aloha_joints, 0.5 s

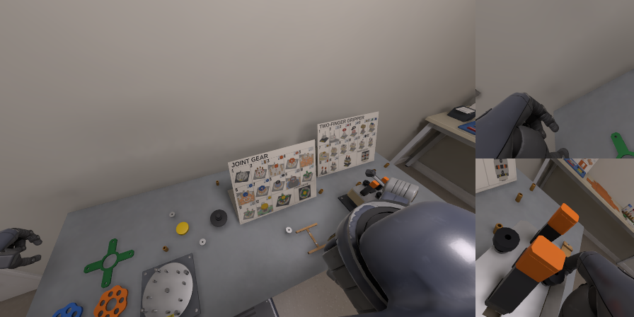R joints 89 28 -22 77 -5 -69 25, 200 -712 92, -2 0 -100, -1 -100 0, 85, tips 15 -3 125, 23 97 127, 6 96 125, -10 43 56, -22 42 51. L joints 82 27 -37 116 38 -91 -14, 405 441 251, 17 3 -99, -97 -18 -17, 14, tips 15 -26 124, 15 -68 125, 7 -43 74, -10 -40 66, -22 -39 59. Torso joints 663. Base. Head -20 46. Camera 107 -25 726, 65 -24 -72, -34 -94 0
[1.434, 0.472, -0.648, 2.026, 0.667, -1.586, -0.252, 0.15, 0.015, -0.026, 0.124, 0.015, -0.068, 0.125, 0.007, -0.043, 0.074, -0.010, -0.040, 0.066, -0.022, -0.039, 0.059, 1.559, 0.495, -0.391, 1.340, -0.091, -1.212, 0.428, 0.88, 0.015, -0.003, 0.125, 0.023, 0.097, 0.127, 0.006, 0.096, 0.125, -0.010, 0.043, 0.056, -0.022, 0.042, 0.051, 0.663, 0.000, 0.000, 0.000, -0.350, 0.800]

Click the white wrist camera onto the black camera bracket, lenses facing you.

[1.437, 0.472, -0.645, 2.024, 0.671, -1.587, -0.256, 0.15, 0.015, -0.026, 0.124, 0.015, -0.067, 0.125, 0.007, -0.043, 0.074, -0.010, -0.040, 0.066, -0.021, -0.039, 0.059, 1.560, 0.497, -0.385, 1.362, -0.086, -1.243, 0.417, 0.81, 0.015, -0.004, 0.125, 0.023, 0.098, 0.127, 0.007, 0.097, 0.125, -0.010, 0.043, 0.056, -0.021, 0.042, 0.051, 0.664, 0.000, 0.000, 0.000, -0.350, 0.800]
